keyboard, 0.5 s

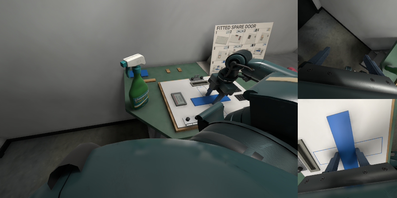R 327 391 341, 1 100 -1, 19 -1 -98, 49. L -448 110 81, -30 88 36, 78 1 63, 105. Base. Head -31 49. Camera 419, 0 76 65, 100 0 0

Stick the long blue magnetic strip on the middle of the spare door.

R> f1 z12
